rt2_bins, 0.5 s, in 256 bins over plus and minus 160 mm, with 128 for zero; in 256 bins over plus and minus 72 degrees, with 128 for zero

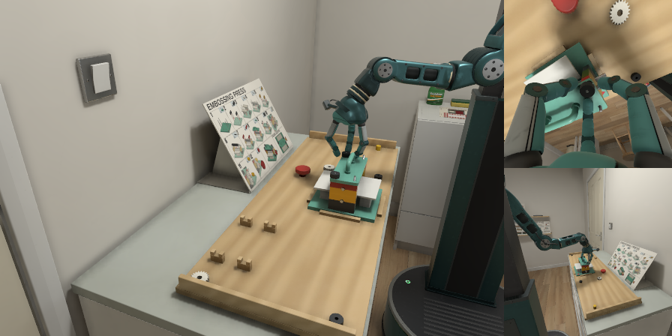R 260 -460 134, 0 0 -100, -49 87 0, 36, tips 0 -26 152, 22 13 153, -23 13 152. Base. Camera 1257 -332 528, -84 -36 -42, -39 92 -1

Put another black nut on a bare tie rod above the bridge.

0 126 130 158 128 128 137 193 128 128 128 128 128 128 128 128 128 128 128 128
